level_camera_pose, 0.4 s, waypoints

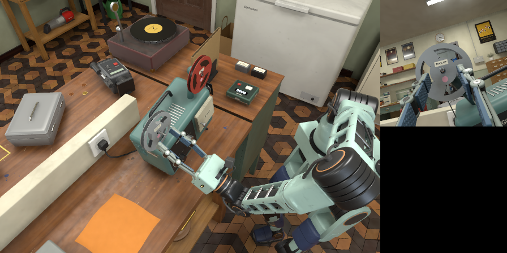R -66 668 552, -77 -42 48, 52 0 85, 54. Camera 1803, -1 74 67, 100 1 0
R484667388423458548552500585054

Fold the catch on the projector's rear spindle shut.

R483669389423458548552500585000
